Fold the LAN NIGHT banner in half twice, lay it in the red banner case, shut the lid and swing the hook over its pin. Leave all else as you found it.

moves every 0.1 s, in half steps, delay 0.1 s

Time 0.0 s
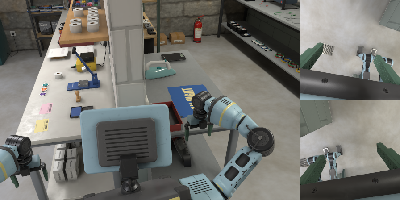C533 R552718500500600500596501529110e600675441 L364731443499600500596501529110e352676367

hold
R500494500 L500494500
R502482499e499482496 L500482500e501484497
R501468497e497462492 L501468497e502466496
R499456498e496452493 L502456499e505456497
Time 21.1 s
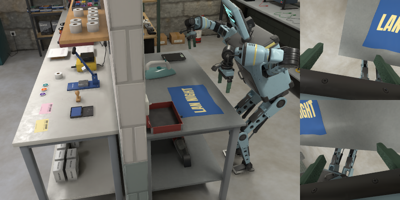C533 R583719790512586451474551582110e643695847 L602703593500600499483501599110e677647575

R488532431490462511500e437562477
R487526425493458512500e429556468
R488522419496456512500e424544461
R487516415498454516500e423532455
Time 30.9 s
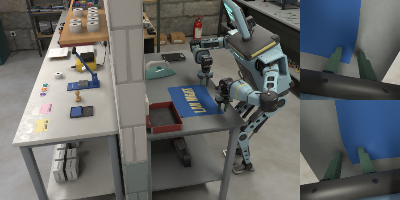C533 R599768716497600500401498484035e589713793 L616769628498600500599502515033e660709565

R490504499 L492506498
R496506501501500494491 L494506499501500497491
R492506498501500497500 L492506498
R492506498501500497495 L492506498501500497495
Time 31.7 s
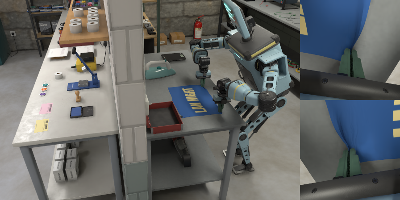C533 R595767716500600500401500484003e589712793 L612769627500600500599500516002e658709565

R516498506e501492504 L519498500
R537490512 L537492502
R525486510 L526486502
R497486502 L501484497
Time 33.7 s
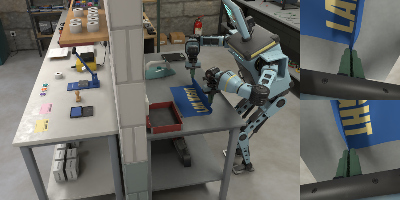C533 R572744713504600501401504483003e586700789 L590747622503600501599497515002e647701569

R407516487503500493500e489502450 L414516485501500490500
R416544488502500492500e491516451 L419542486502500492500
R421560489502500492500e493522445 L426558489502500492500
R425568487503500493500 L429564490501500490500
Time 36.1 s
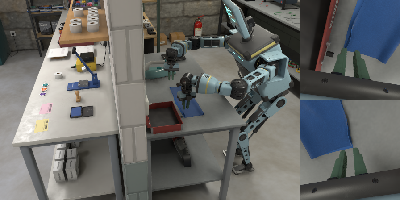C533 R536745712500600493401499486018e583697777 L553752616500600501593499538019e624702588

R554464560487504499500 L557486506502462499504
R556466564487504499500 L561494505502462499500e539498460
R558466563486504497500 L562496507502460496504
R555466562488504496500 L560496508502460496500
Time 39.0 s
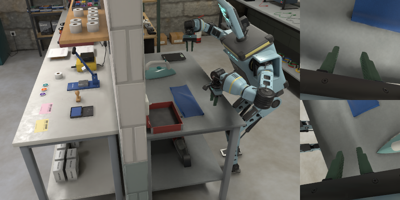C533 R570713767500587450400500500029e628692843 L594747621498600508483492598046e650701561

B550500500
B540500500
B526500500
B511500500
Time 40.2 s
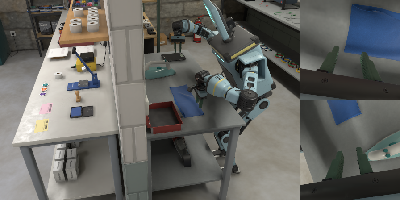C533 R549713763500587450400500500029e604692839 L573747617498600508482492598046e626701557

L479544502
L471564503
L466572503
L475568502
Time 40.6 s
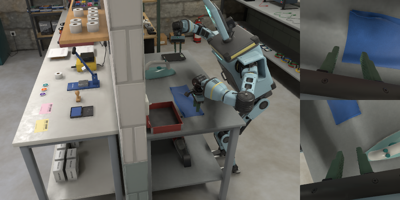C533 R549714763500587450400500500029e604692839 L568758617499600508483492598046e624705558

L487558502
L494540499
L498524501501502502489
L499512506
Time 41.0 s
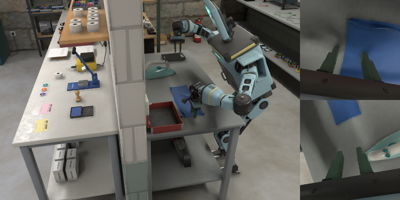C533 R549713763500587450400500500029e604692839 L565769617498600508483492598045e622710560

L497508514502500499478
L497508521
L497508521503500501487
L497508524
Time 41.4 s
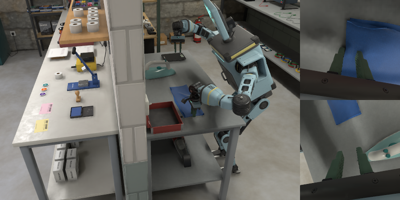C533 R549713763500587450400500500029e604692839 L564769619498600507483492598012e620711561

L498508518503500501494
L498508518503500501494
L500508514
L500508512e492498503
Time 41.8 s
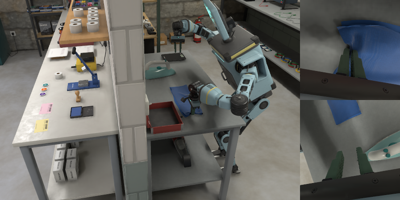C533 R549713763500587450400500500029e604692839 L564769622498600508483492598005e618712562

L501506509
L501498509498502497490
L500484512495502496500
L498464516492500498500
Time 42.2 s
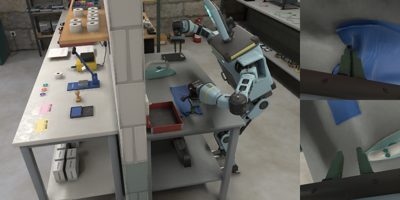C533 R549714763500587450400500500029e604692839 L564768624499600506483494598003e615711563

L498452518493500500500
L498454516493500500500
L498466511493500497500
L499482506496500498500
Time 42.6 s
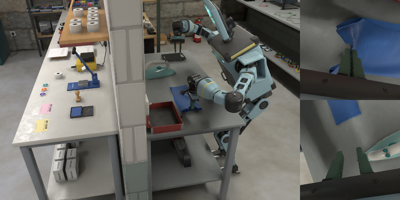C533 R549713763500587450400500500029e604692839 L563759627499600501483499599003e611709565

L499494503
hold
L500500500
L500500500
L497486521
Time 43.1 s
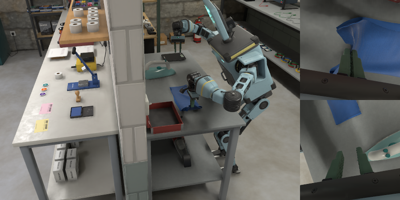C533 R549714763500587450400500500029e604692839 L563758628500600500483500599003e609708566

L491466549
L487450571497500499500
L487442583494500499500e422470561
L488440587494500499500e423450565
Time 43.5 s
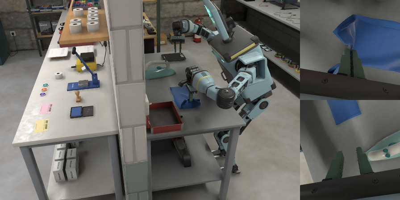C533 R549713763500587450400500500029e604692839 L561750639500600499483501599003e601707572

L487442585494500499500e429436571
L486452591494500499500e435432576
L485462594494500499500e441448584
L484484596494500499500e444478594
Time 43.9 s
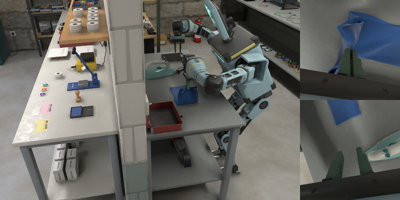C533 R549713763500587450400500500029e604692839 L558738659501600494483506598003e585694587

L484508599494500499500e451496600
L483532595494500499500e460508596
L484550589496500501500e470520589
L487562583496502501500e476528587
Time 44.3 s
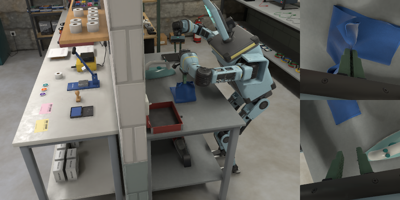C533 R549713763500587450400500500029e604692839 L554743682502599489483511598003e572693614

L488566580494500499500e482532586
L487566578e488532587
L487564578496500501500
L488558570
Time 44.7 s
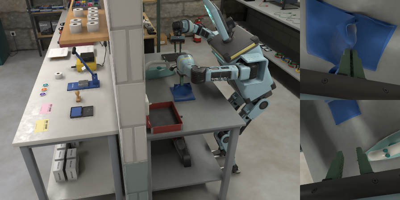C533 R549713763500587450400500500029e604692839 L551756697503599486483515597003e570698628

L489548560
L492536546
L494526535
L497516521
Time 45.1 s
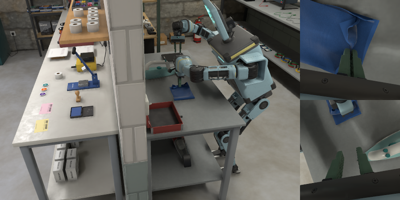C533 R549714763500587450400500500029e604692839 L549765709502599485483516597003e570703644

L498506508500500500510
L498500504502500499509
L499498506504500499514
L499498513508500502500
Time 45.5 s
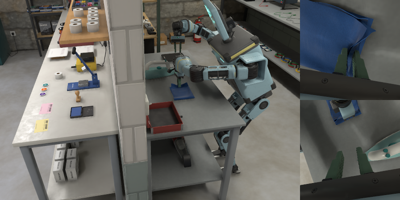C533 R549714763500587450400500500029e604692839 L549766712503599486483514598012e571705647

L497498521514500503500
L496496527517500503500
L494490528518500502500
L496472519513500501500
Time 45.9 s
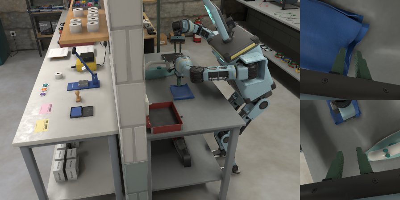C533 R549714763500587450400500500029e604692839 L548765717500600498483502599020e571706645

L498452508506500501500e497472495
L505436482e494458476
L512430456500500500505
L520448429
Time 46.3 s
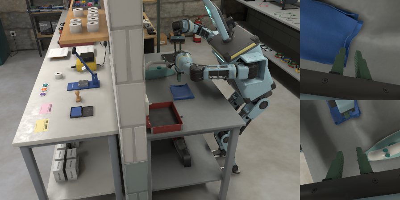C533 R549714763500587450400500500029e604692839 L548754716500600500483500599021e570701643

L526474411503500501505
L528490400
L528496398503500501505
L530498399504500499500e527502389
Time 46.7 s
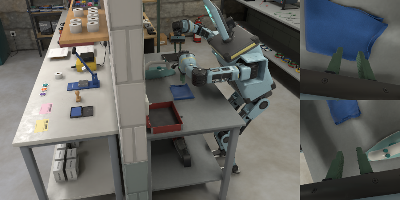C533 R549714763500587450400500500029e604692839 L554749696499600502483498599035e570699623

L530498399504500499506e536502390
L527498410504500499500e537500406
L523498425504500499500
L516498444503500501500
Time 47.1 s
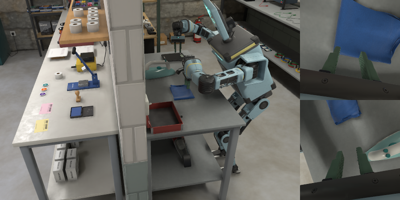C533 R549714763500587450400500500029e604692839 L560748676499600506483494598041e578699600

L511498459503500501500
L506500477
L502500492
hold
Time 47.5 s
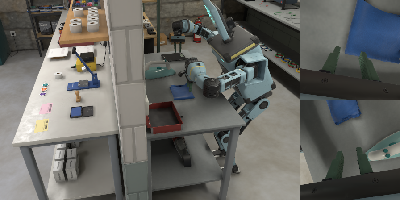C533 R549713763500587450400500500029e604692839 L562747668498600508483492598041e583700590

L500500500500500500500
hold
L493516500
L483536504
L476556506
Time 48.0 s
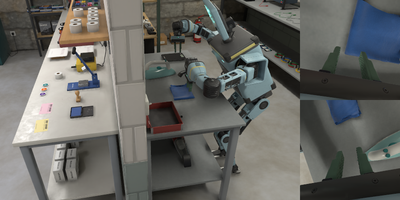C533 R549713763500587450400500500029e604692839 L562749668498600508483491598041e583700590

L468570506500502500500
L474572505
L483562504
L493544500e502516503
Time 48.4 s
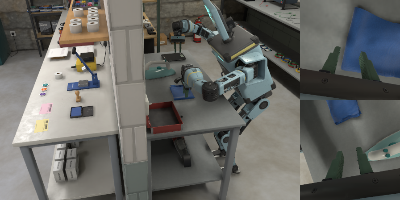C533 R549714763500587450400500500029e604692839 L556764670499600508484492598041e583710593

L498528501500500500491
L498514504
L498506508501500502480
L497506514
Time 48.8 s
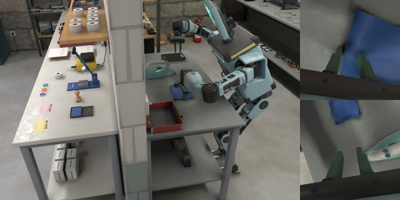C533 R549713762500587450400500500029e604692839 L555769670498600508484492598026e583711594

L499506513502500499490
L500508514
L499508513499500498494
L500508514499500498494
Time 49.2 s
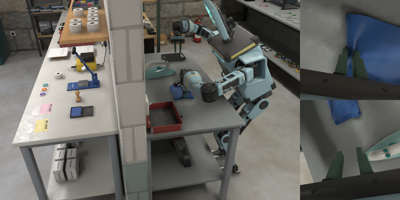C533 R549713763500587450400500500029e604692839 L555769673498600509484491598007e582711596

L500510514
L499510513
hold
L501500509500500500500
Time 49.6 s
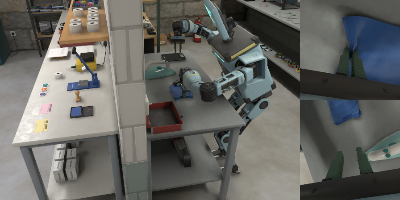C533 R549713763500587450400500500029e604692839 L554769674498600508484492598006e581711597

L500488512496500498500
L499468517493500497500
L499450520493500500500
L499448517493500500500
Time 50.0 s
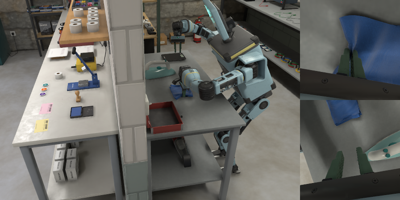C533 R549714763500587450400500500029e604692839 L554764677500600505484495599004e578708602

L497458514492500498490
L499474510
hold
L500498500
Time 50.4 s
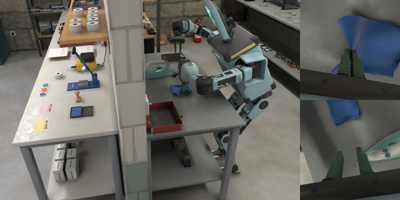C533 R549714763500587450400500500029e604692839 L554757680500600500484500599004e576704606

hold
hold
hold
L484470498e496476505
L468438499498500501500e492456510
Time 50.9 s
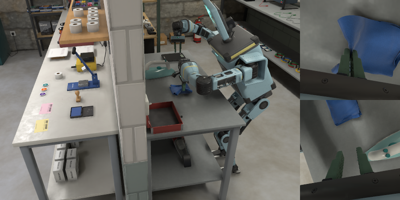C533 R549714763500587450400500500029e604692839 L553756680500600500484500599004e575702606

L458414499498500504500
L453406497499500506500
L446404495498500508500
L440410489498498508500
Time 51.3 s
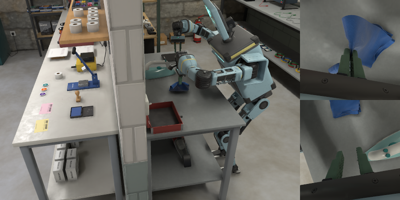C533 R549714763500587450400500500029e604692839 L543737679497600499484500599004e574691609

L431424478498498508500
L420436469498498508500e500460512
L412456460499498510500e501468509
L409470452499500510500e499478510
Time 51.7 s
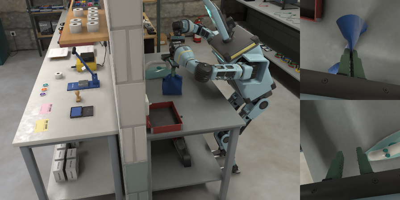C533 R549714763500587450400500500029e604692839 L527721674491600498482500598004e574682612

L409484445500500507500e499486510
L413496437
L432516425
L452536412
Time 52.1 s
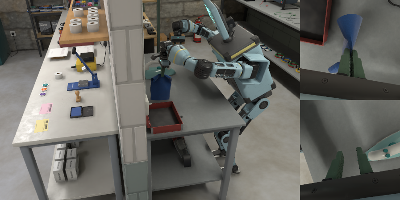C533 R549714763500587450400500500029e604691839 L508718661487599498482500598004e573681614

L478552409499498503500
L502560412
L514562419e528532426
L515556428
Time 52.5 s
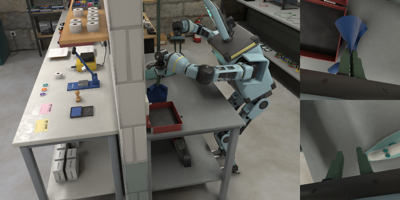C533 R549714763500587450400500500029e604692839 L505730641486599497482500598004e578688600

L515550428501500497500
L514542426501500494500
L513542425501500494500
L513542425499500496500
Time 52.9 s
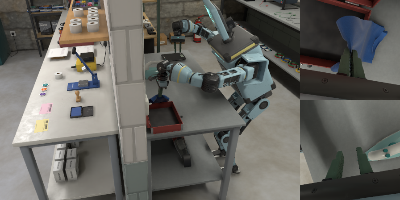C533 R549713763500587450400500500029e604692839 L508739627488599498482500598004e582693592

L514542426499500496500e523512466
L514540426501500494500
L513540425501500494500
L514544426501500494500
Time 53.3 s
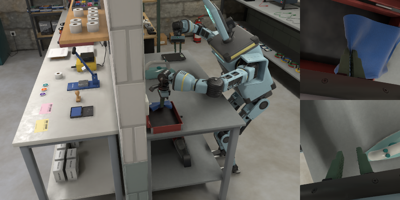C533 R549714763500587450400500500029e604692839 L511749609492600499482500598004e588698583

L512544427
L512544427499498496500
L512538435501500494500
L511534445501500494500
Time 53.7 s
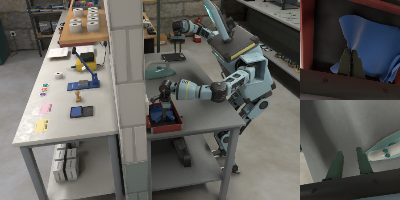C533 R549713763500587450400500500029e604692839 L514759593496600499482500598004e592702579

L506526458499500496500
L505518471499500496500
L503508486
hold
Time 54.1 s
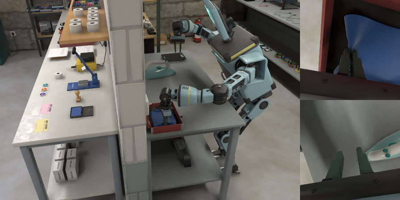C533 R549714763500587450400500500029e604692839 L516764584500600500482500598004e593704579

hold
L500498500500500500513
L500498500500500500530
L500498500
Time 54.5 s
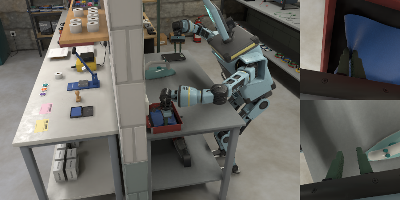C533 R549714763500587450400500500029e604692839 L516764584500600500482500598020e593704579

L500494500500500500515
L500478500e499482498
L501458502500500500509
L503438505
